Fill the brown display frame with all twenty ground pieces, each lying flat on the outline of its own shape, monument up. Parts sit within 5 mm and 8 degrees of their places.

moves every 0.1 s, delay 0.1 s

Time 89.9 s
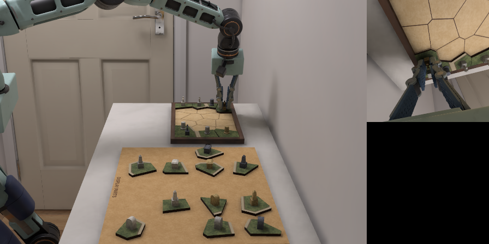C522 R531633624500595530400499502018e449541582

hold
hold
hold
R499494500
R499486500500499500500
R500477495499496500500
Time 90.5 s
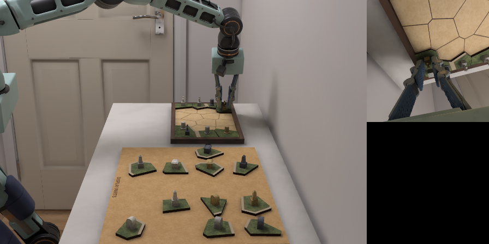C522 R531631624500595530400499502019e449540582

R500471486498491500500
R499475474497482500500
R498487461496472499500
R498498452495464498500
R497500447495460498500
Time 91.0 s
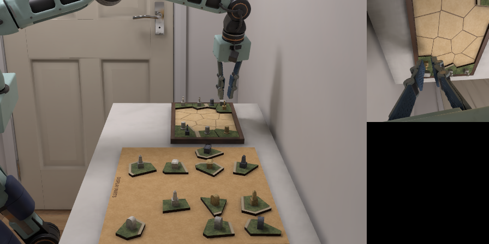C522 R530620608491597522407500462019e451538575

R497500444495458497500
R498501443495458495500
R499500444495458494500
R500499443496457494500
R501500443497458494500
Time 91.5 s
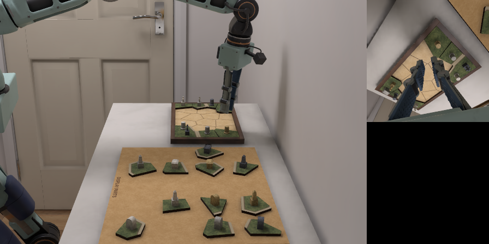C522 R529620578489599505462501408019e452532566

R502500442498457493500
R503499443499458493500
R504499441500458493500
R505500441501457493500
R507500440502457493500
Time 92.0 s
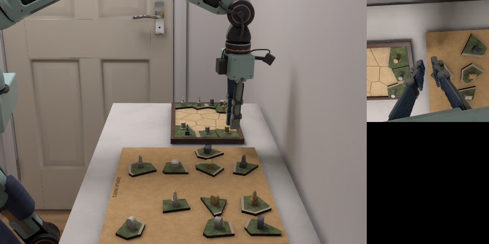C522 R530620549499600501531501405019e449522555

R507500444503460494500
R507502448503463496500
R506504458502471497500
R504509472502480498500
R502508486501489498500
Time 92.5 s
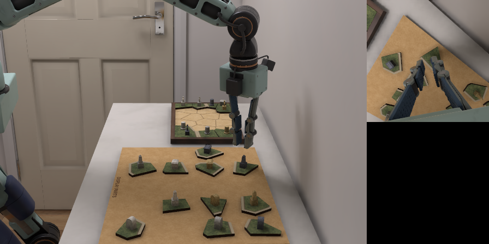C522 R534622522504600508584501446019e449524531

R501505494500496499500
hold
hold
R500509501500500500506
R500519501
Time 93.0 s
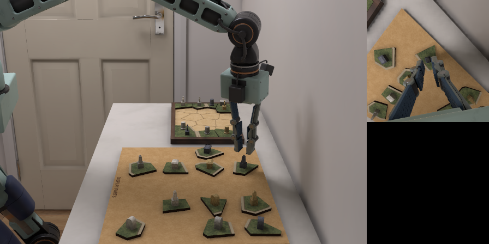C522 R534624520505600509586500449019e449525529

R500524500
R500521500e505510503
R500512500
hold
hold
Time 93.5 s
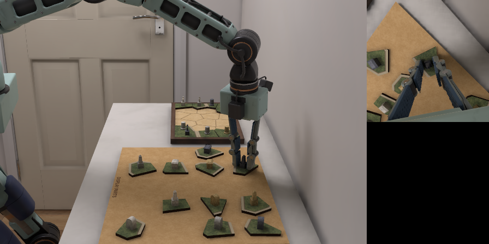C522 R534633520505600509586501449025e451530530

hold
hold
R500500500500500500485
hold
hold
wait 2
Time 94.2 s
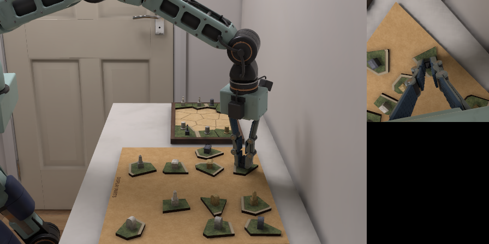C522 R534633520505600509586500449014e451529530

hold
R500500500500500500496
R500500500500500500504
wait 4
R500490503500502500500
R500479508500504500500
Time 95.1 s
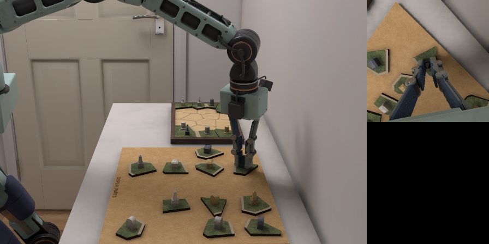C522 R534633520505600509586501449013e451529530

R499469522500511500500
R497469537500519501500
R496479552499527501500
R495492562499532501500
R495500566500535500500
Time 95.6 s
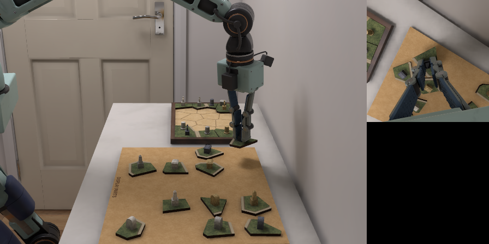C522 R533620539507600506564500423013e446516546

R495500567500536500500
R495500566500536500500
R495501567500535500500
R496501559500531500500
R497502549500527500500
